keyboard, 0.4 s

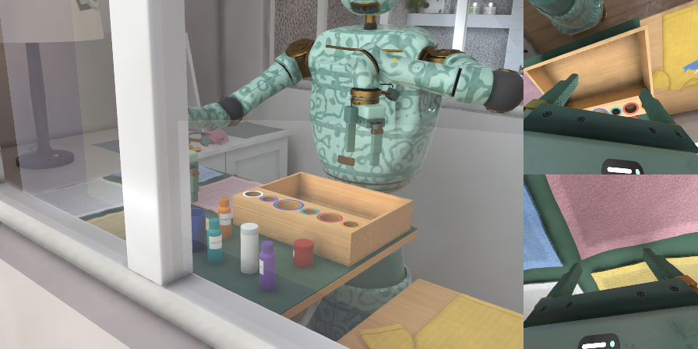R -220 486 1392, 0 100 0, 74 0 -67, 110. L 239 329 1233, 1 100 1, 31 1 -95, 110. Base. Camera 517, 0 30 95, 100 -1 0

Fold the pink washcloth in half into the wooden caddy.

R> d3 r6 w8 q6 x8 L> a22 f4 w13 e4 x8
